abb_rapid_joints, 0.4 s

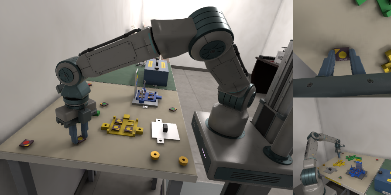R joints -48 51 -47 82 39 64 25, 617 211 18, 0 0 -100, -50 -87 0, 27. Torso joints 457. Camera 402 645 393, 2 -90 -43, -99 -7 10
MoveAbsJ [-48.3,50.8,-46.6,81.7,38.7,63.9,25.1], vmax, fine, tool0;
g_MoveTo 27.1;
Set_torso [456.7];

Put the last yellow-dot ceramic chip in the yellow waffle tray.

MoveAbsJ [-48.5,44.2,-44.9,87.0,33.6,62.5,11.3], vmax, fine, tool0;
g_MoveTo 22.2;
